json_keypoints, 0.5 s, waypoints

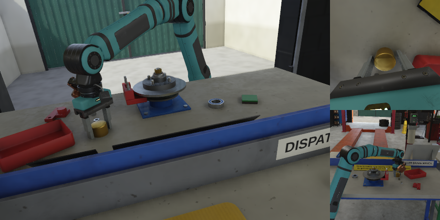R 471 -696 15, 0 0 -100, 47 -88 0, 63. Camera 1168 -785 371, -82 38 -42, 45 89 -8
{"arm": {"points": [471.5, -696.5, 134.8, 452.0, -659.8, 14.8, 491.0, -733.1, 14.8]}}

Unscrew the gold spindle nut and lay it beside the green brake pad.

{"arm": {"points": [469.1, -687.8, 198.3, 448.9, -650.9, 78.5, 488.5, -723.8, 78.1]}}
